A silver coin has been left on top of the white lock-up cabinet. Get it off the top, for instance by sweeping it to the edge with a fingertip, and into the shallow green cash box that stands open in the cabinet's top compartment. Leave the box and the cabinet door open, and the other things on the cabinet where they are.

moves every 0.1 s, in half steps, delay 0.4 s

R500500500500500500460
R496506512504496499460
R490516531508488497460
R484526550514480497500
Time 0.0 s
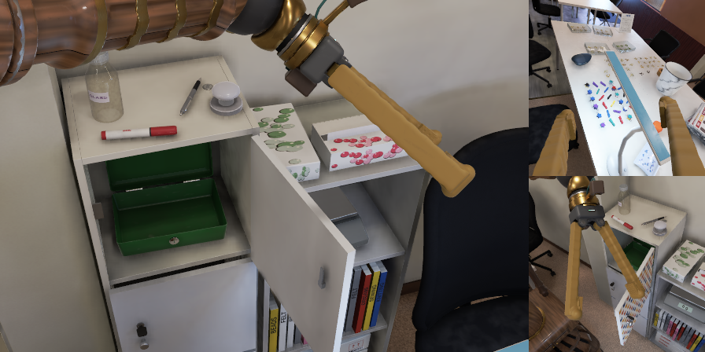C541 R559630405578557473496462408140

R478536565518472498460
R473540575520468497461
R470542578522466497500
R470540578523466498500
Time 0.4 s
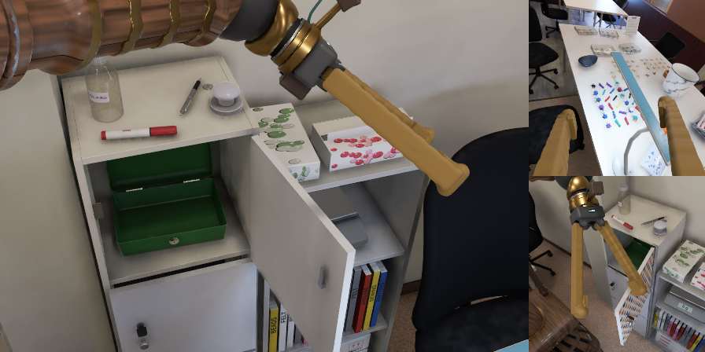C541 R558632409580556479501465406133

R470538578522466501500
R468538579522466501500
R466536580522464501500
R465534582520464504500
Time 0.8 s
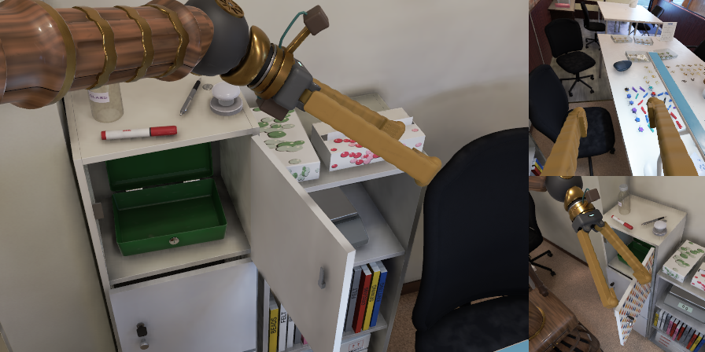C541 R552641425583555505520478405099

R463534583519464506500
R461532581516464509500
R460528580514464510500
R461524577514464510500
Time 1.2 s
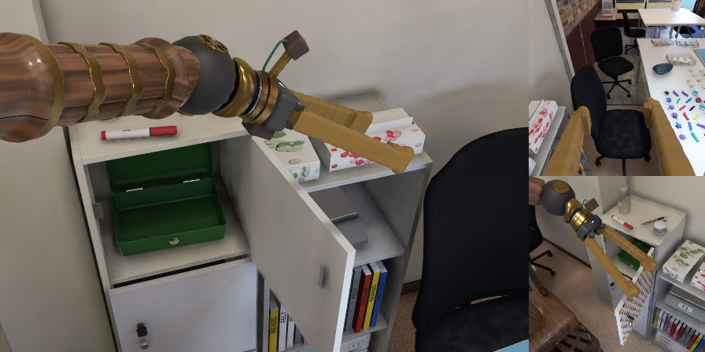C541 R545649442579552532543491410091

R462520573510466511500
R464516566508468512500
R469510557506472513500
R473510550504476511500
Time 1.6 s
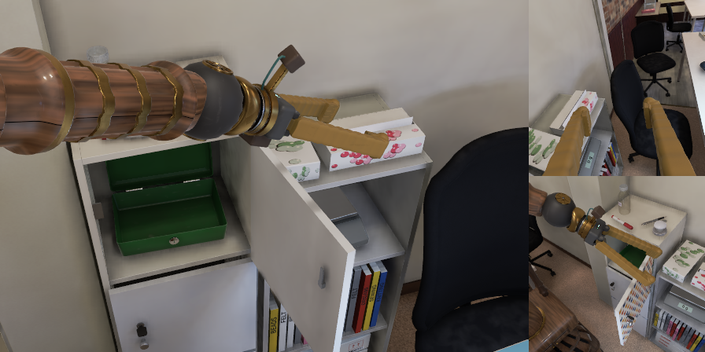C541 R537655459565551556563503423091

R471504550502476512500
R463502559500474517500
R457506566496470520500
R456502568495468521500
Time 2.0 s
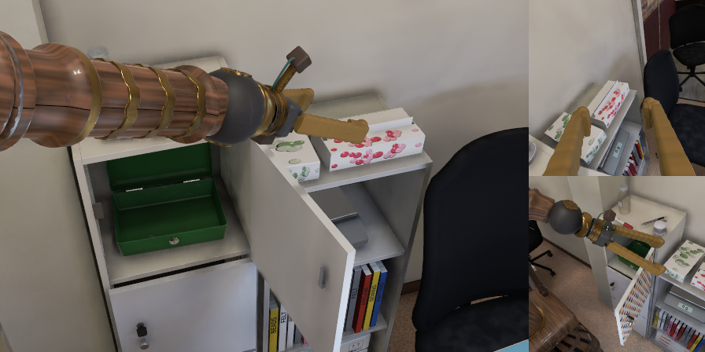C541 R530659473548553570577513438091

R454500569495468521500
R453498567493468522500
R453496567491470522500
R453496567488470521500
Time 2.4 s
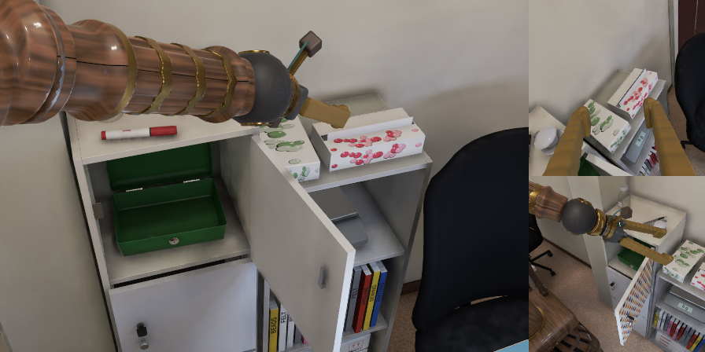C541 R521660486527559576586522453091

R453496565486470522500
R455496564486472522500
R454496563486472522500
R457500559486474520500
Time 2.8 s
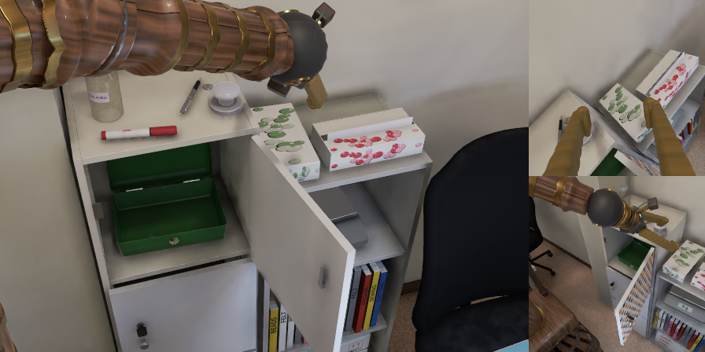C541 R512660500501566575590533470091

R462502554485476518500
R467500545488480515500
R473502533491486512500
R485500518496492508500
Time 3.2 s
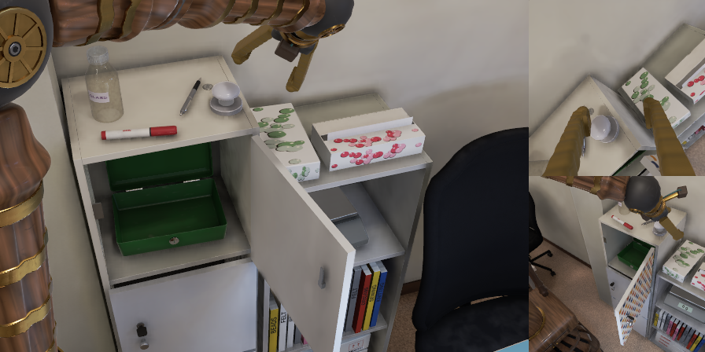C541 R502660513477573564589543483091

hold
hold
R499502503501498502503
R493516517497494503500
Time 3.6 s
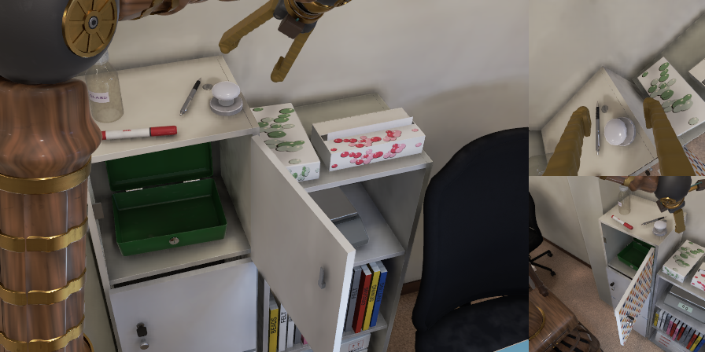C541 R495660521463576553586549489091

R487534534496490506500
R477552550493484511500
R474562558492478513500
R472566559492476513500
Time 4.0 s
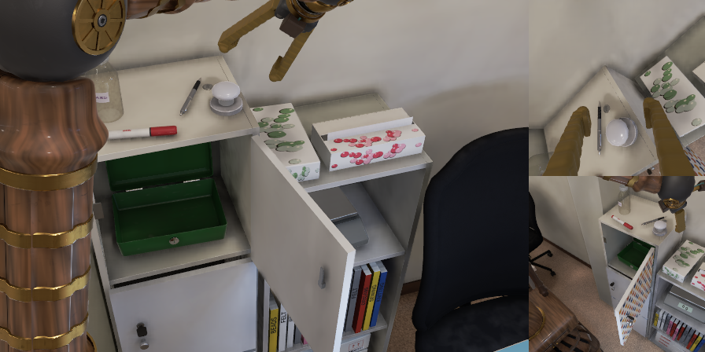C541 R495661522461576552586551491091

R469564551492478513500
R465558533494482513500
R467548516495484510500
R475536502497488510500
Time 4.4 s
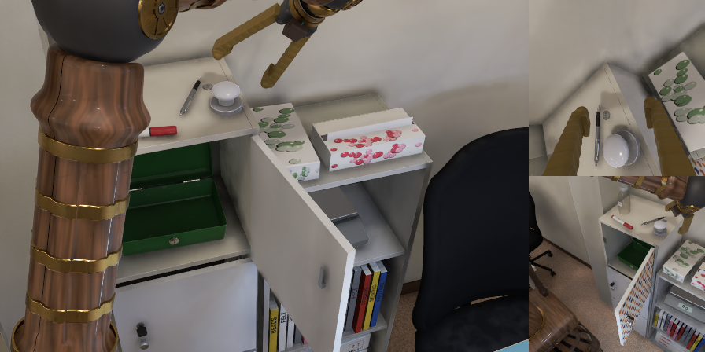C541 R490672533449575542583556499094

R482526498498492507500
R490514497
R495504498501498502500
hold
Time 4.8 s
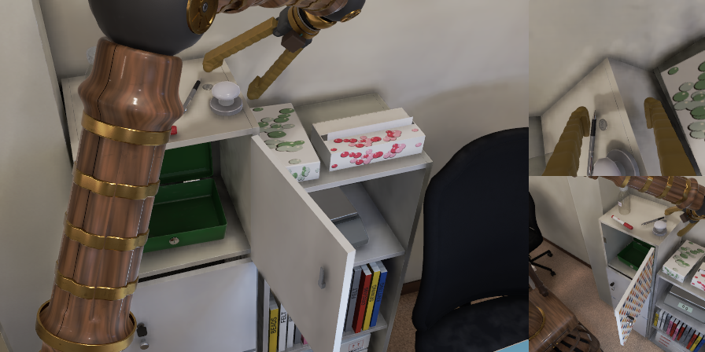C541 R483684539439573530578563506094

hold
hold
hold
R502510499497500499500
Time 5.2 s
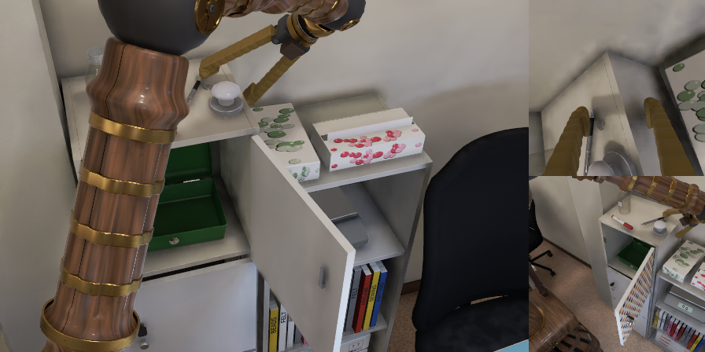C541 R481687538436571528576565508094

R502520499
R500522500
R499518498499500498500
R500514500
R502510499
R504506501
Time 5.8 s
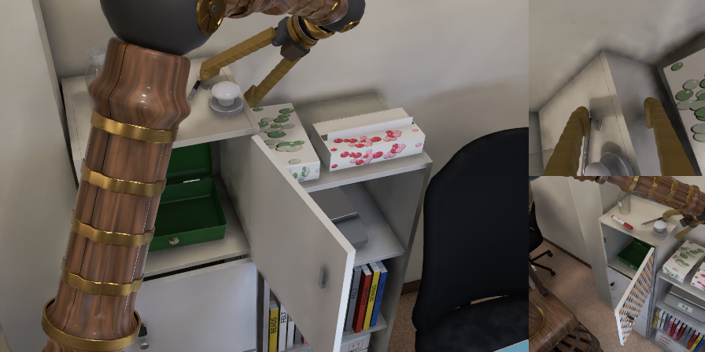C541 R481689538436572528576565508094

R510504503
R522504507
R531504510
R538504512
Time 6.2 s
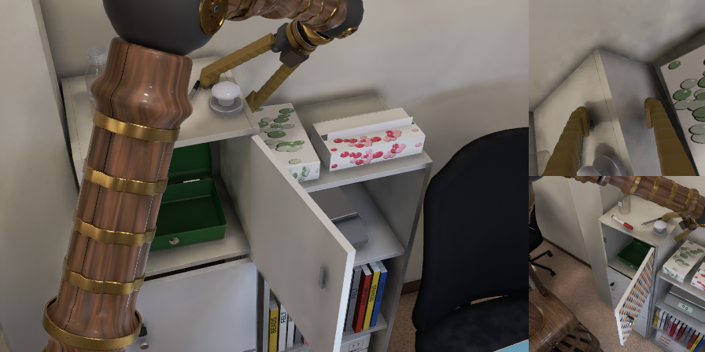C541 R481692538436572527576564508095

R543504513
R541504513
R536504511
R526504508
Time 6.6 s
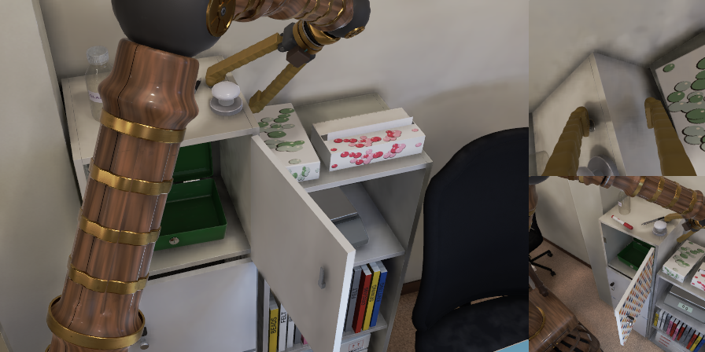C541 R485692539436572527576565508095

R519502506
R510502503501500497500
R504504501
hold
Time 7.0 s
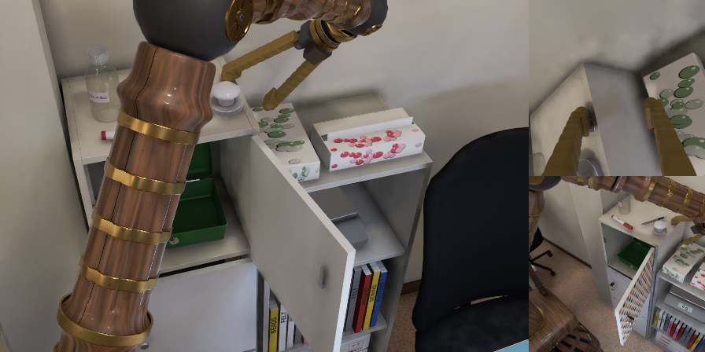C541 R493692542436572527576565508095

hold
hold
R503502501499500498460
R496492499499500498460
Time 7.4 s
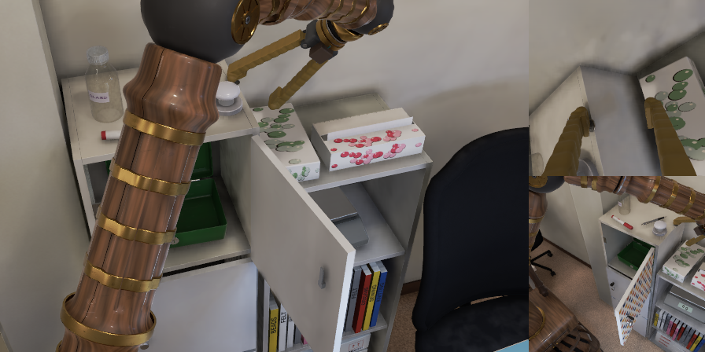C541 R495692543436572527576565508095

R487484498501500497460
R482480498502500499460
R482480498500500500460
R482482498500500500460
R480482498500500500460
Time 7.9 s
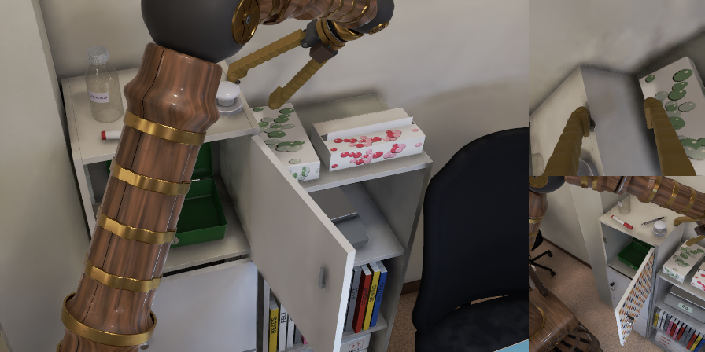C541 R495692543436572527576565508093

R480482498500500500460
R482482498500500500460
R490488497500500500467
hold
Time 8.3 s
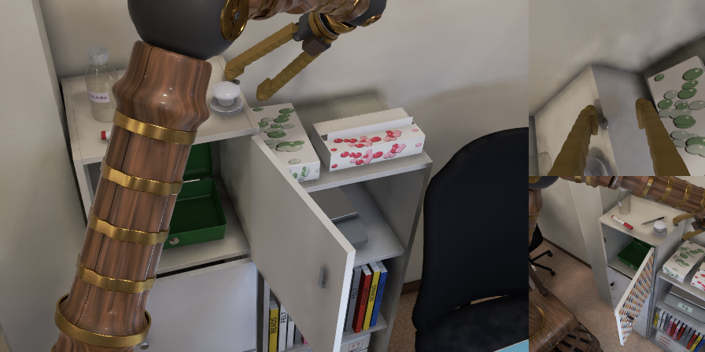C541 R491687542436572527576564508060

hold
R500500500500500500484
hold
hold
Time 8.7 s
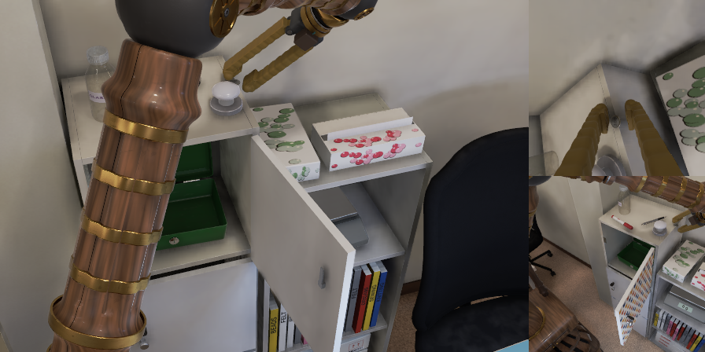C541 R488684542437572527576564508024

hold
hold
R500500500
R503494501
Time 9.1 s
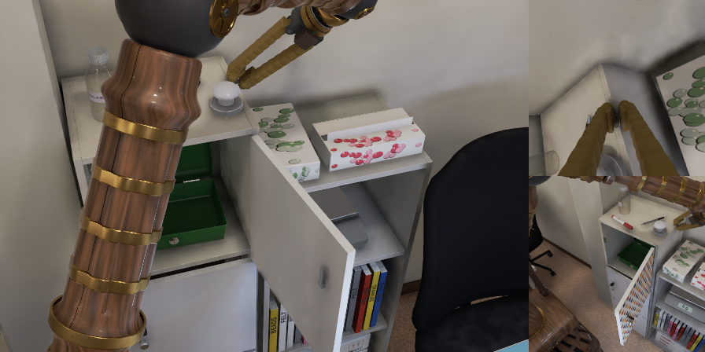C541 R488684542436572527576564508007

R503490501
R503490501
R503494501
hold
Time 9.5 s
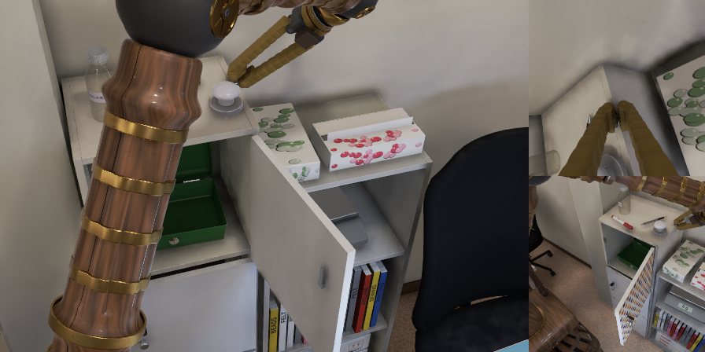C541 R488683542436572527576565508003

hold
hold
R509488495503506501500
R521474486503512503500
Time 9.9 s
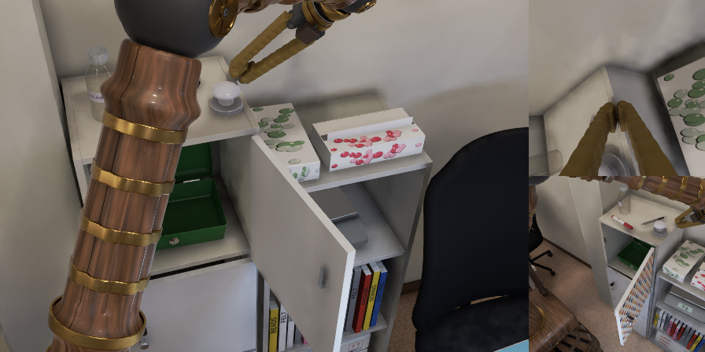C541 R489681542437572527576564508000

R533458467506518504500
R537448447506522506500
R536446426506522506500
R527456414504522505500
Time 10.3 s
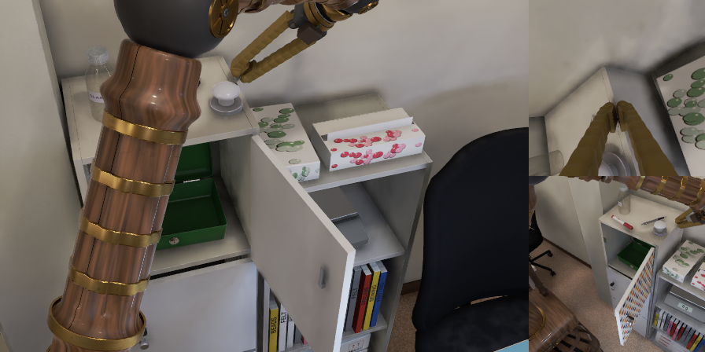C541 R490680541437571530576565506000

R513470404502520506500
R499484401502520506500
R487504401499518504500
R475520403499518504500
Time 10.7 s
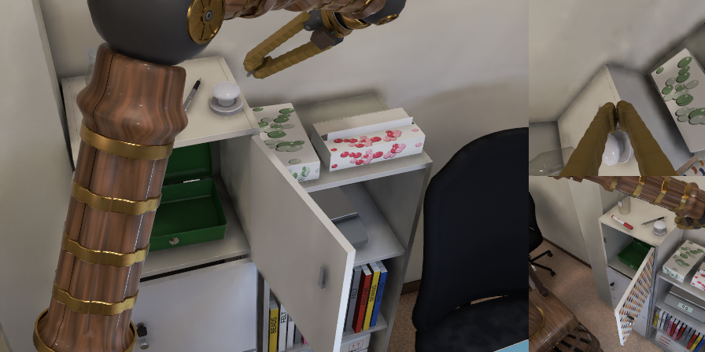C541 R497670529439566543573568498000

R466532408499516504500
R462540414497516503500
R458550422497516503500
R454558429497516503500
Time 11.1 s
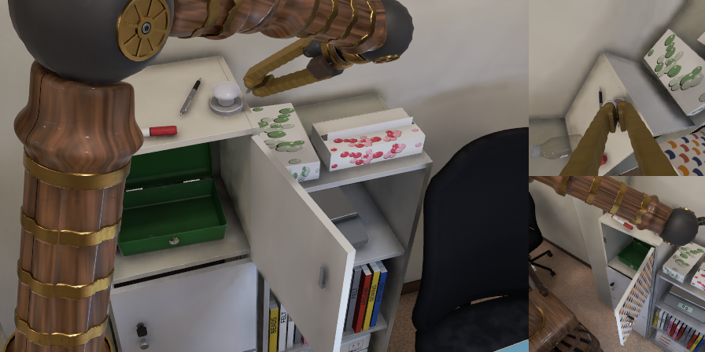C541 R497668508443562554568572488000

R452568441495514504500
R449574452495514504500
R445580468495514504500
R442584484495514504500
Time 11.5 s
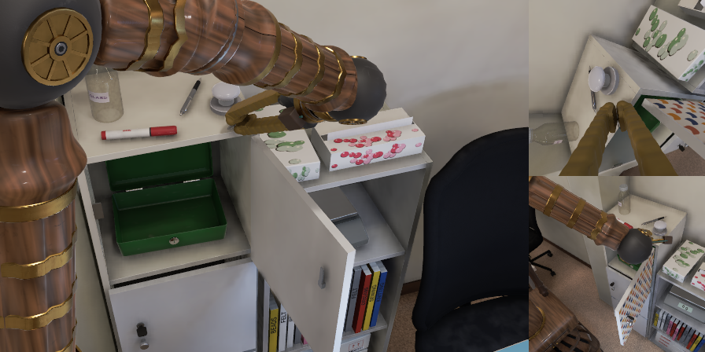C541 R488678490449560562563575480000

R442584499493514505500
R444584509493512505500
R443584520493512505500
R445582525493512505500
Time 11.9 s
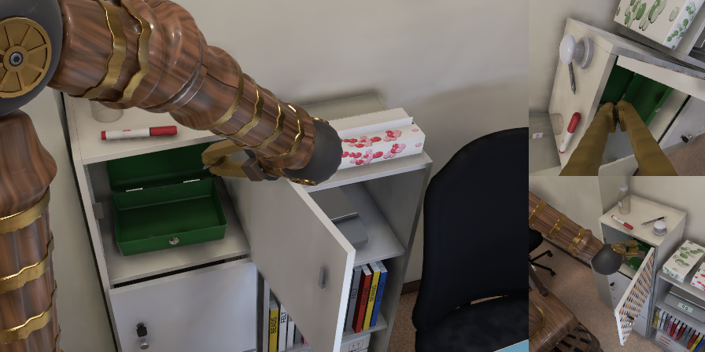C541 R477694481454560566558576471000

R452580532491512503500
R457574536491510503500
R468564535492508503500
R477550531494506502500
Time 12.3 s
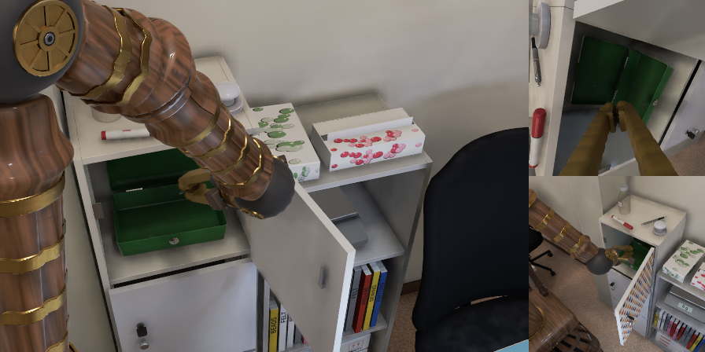C541 R465713484459561567552577462000

R488528519496504501500
R496508508
hold
hold
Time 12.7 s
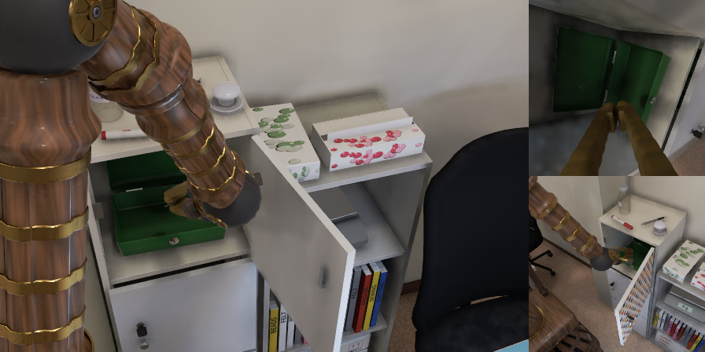C541 R456728491462565566548575454000

hold
hold
R495518515496502501500
R486538532492506503500
R479560550490510501500
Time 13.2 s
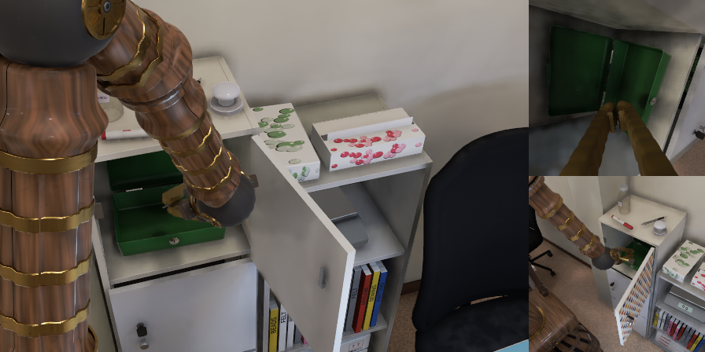C541 R455730493463565566547575453000

R474574560488512502500
R472580565488514502500
R474580564488514502500
R475578557488512502500
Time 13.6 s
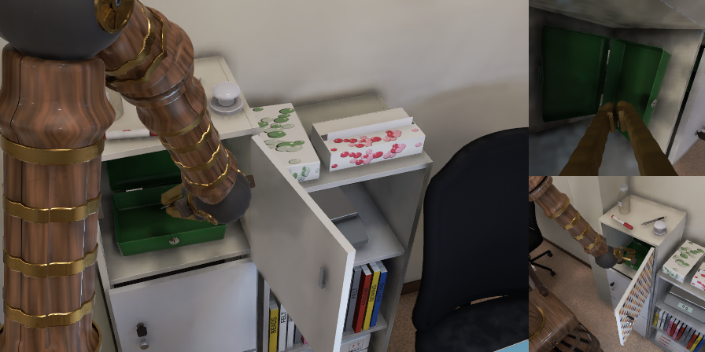C541 R453736497464567564545573449000

R479574548490510501500
R485564535492508501500
R487550524494506502500
R492534513496504501500
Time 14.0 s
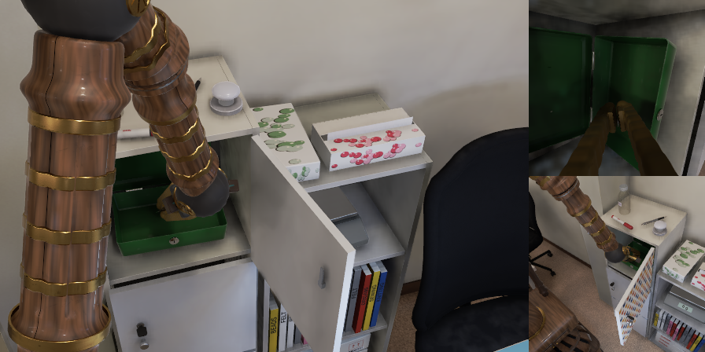C541 R447753511469573561538568438000

R496520508
R499506503500502500500
hold
R500500500
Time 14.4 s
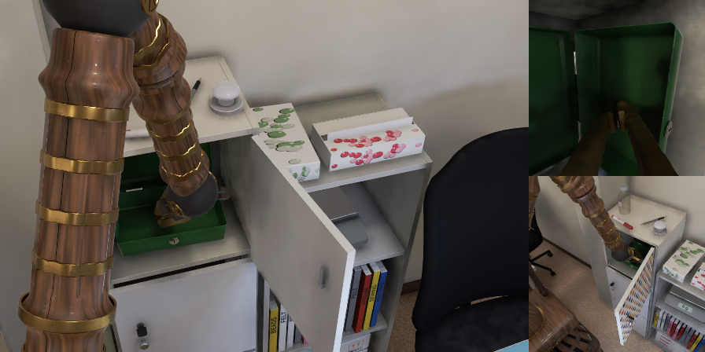C541 R444766518471576558534565432000

hold
R500500500500500500510
R500498500500500500504
hold
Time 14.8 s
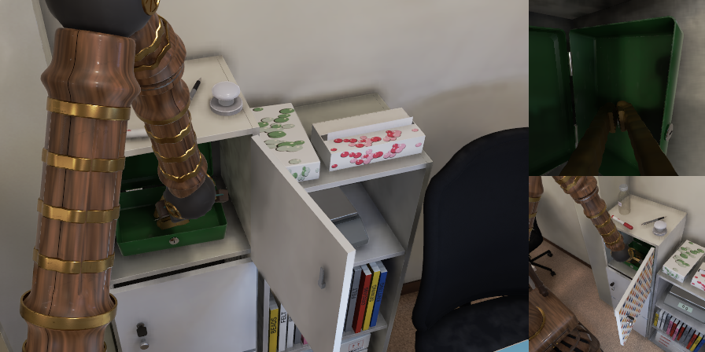C541 R444767519472576558533564431000

R502490495
R505480490
R507464485504496499500
R511448477508492497540
R517432464510490499540
R521422452512490498540
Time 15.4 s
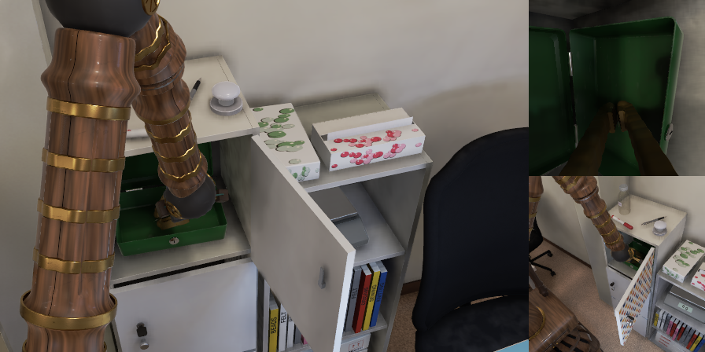C541 R444767518471576558533564431006

R523420445512488498540
R526422440512488498540
R526426440512488498540
R523432443510488499540
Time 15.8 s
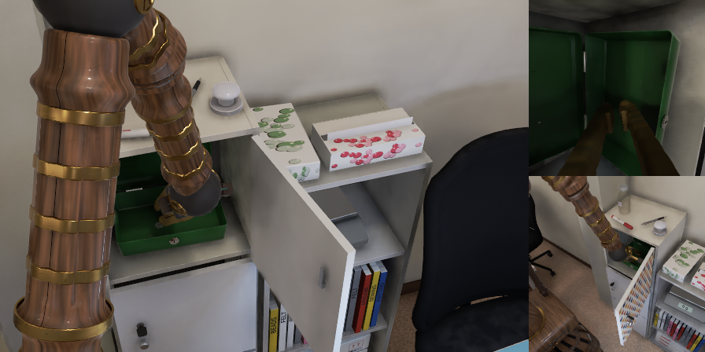C541 R447756513470574560537567436010

R520442453508490499539
R516454461506492500500
R509474478504496499500
hold
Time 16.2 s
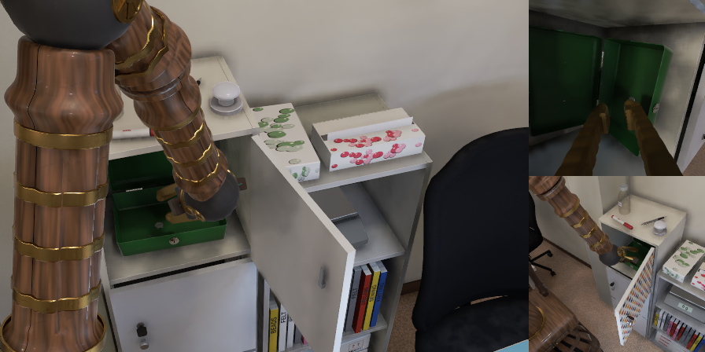C541 R452740501466568564543572446030

hold
hold
hold
hold
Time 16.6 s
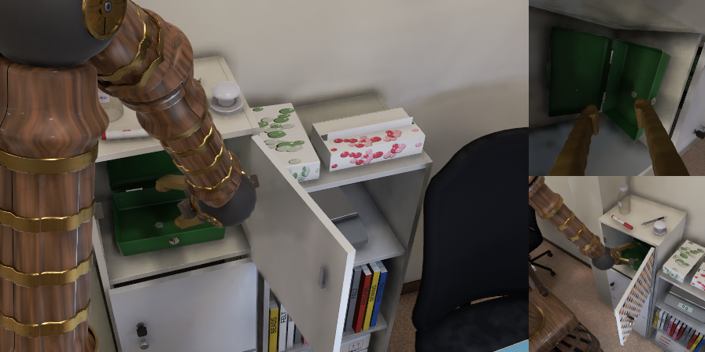C541 R456730493462565566546575452066

hold
hold
hold
hold
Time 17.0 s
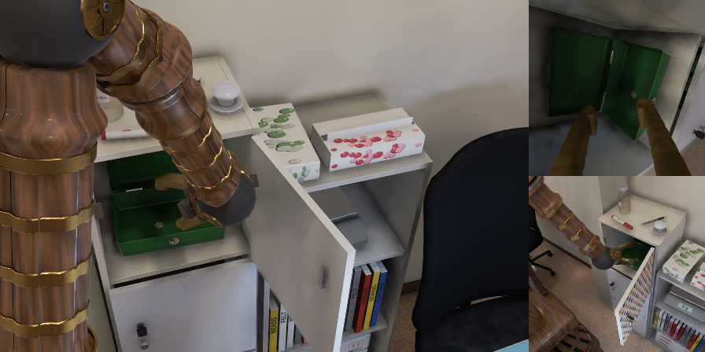C541 R455730493463565566547574452069

hold
hold
hold
hold
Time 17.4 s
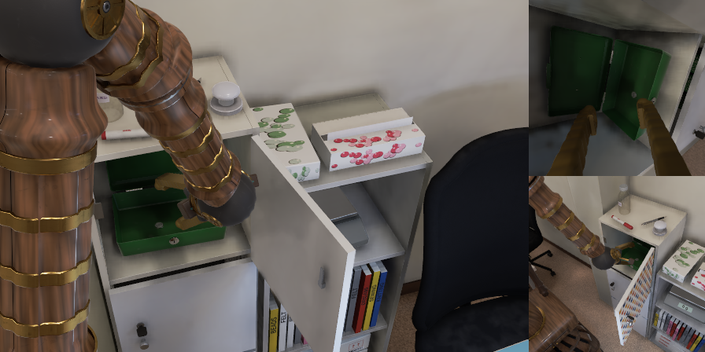C541 R455730493463565566547574452069

hold
hold
hold
hold
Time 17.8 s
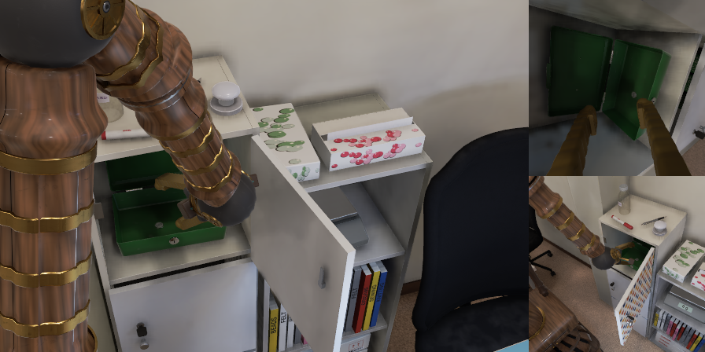C541 R455730493463565566547574452069

done
